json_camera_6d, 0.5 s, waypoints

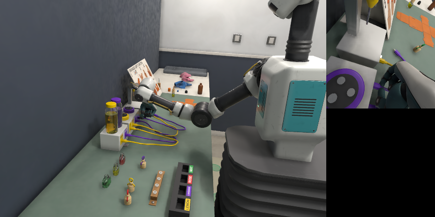R -116 63 1293, -31 94 15, 36 -4 93, 0, tips 16 40 106, 18 56 109, 6 45 63, -10 43 56, -22 42 51. Base. Camera 573, 5 -93 -37
{"arm": {"position": [-0.116, 0.063, 1.293], "rotation": [-0.882, -0.342, 0.323, 0.356, -0.036, 0.934], "gripper": 0.000, "thumb": [0.016, 0.040, 0.106], "index": [0.018, 0.056, 0.109], "middle": [0.006, 0.045, 0.063], "ring": [-0.010, 0.043, 0.056], "little": [-0.022, 0.042, 0.051]}, "base": [0.000, 0.000, 0.000]}

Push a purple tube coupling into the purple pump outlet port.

{"arm": {"position": [-0.114, 0.064, 1.293], "rotation": [-0.880, -0.346, 0.325, 0.359, -0.036, 0.933], "gripper": 0.010, "thumb": [0.018, 0.029, 0.107], "index": [0.017, 0.064, 0.108], "middle": [0.006, 0.044, 0.071], "ring": [-0.010, 0.040, 0.064], "little": [-0.021, 0.039, 0.059]}, "base": [0.000, 0.000, 0.000]}
